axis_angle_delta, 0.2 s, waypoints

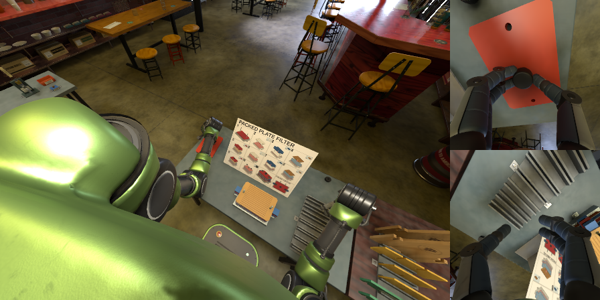R 467 -282 190, 0 0 -100, -76 64 -1, 46, tips 0 -32 145, 12 30 147, -12 31 147. L 558 455 46, 0 0 -100, 26 97 0, 22, tips 0 18 144, 12 -21 146, -12 -21 146. Base. Camera 94 39 881, 47 29 -84, 53 -85 0

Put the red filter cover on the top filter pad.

right position: 0.0 0.0 0.0; gripper: 4.6; thumb: 0.0 0.0 0.0; index: 0.0 0.0 0.0; middle: 0.0 0.0 0.0
left position: -1.6 0.0 3.2; rotation: 0.25 -0.95 0.19 2.6; gripper: 0.7; thumb: 0.0 -2.8 -1.5; index: 0.0 2.6 -1.1; middle: 0.0 2.6 -1.1
base: 0.0 0.0 0.0
